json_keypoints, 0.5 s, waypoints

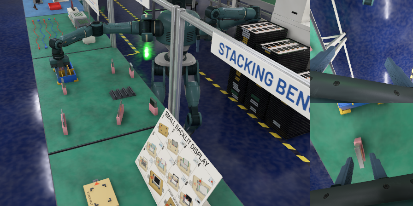R 315 -739 116, -1 1 -100, -36 93 1, 36. L 395 133 312, 0 0 -100, 0 100 0, 110. Base. Camera 1918 -216 960, -83 3 -55, 3 100 0
{"right": {"points": [316.8, -739.3, 235.7, 325.4, -764.9, 115.4, 305.2, -712.6, 116.0]}, "left": {"points": [395.3, 132.7, 431.7, 395.3, 197.7, 311.7, 395.5, 67.7, 311.7]}, "base": [0.0, 0.0, 0.000]}

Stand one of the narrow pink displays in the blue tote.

{"right": {"points": [325.1, -741.0, 221.8, 334.1, -766.5, 101.5, 314.2, -714.2, 102.0]}, "left": {"points": [395.0, 132.5, 432.0, 395.0, 197.5, 312.0, 395.2, 67.5, 312.0]}, "base": [0.2, 0.1, 0.000]}
